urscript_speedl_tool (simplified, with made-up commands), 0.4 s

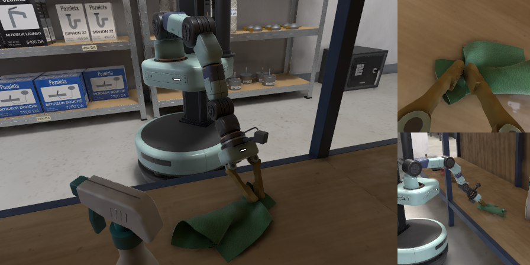R 114 385 434, 30 72 -62, -89 -1 -45, 2. Camera 418, -2 45 89, 100 4 0

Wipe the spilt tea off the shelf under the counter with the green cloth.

speedl(in_tool([0.001, -0.096, 0.018, 0.13, 0.01, -0.14]), a=5)
rq_move(245)
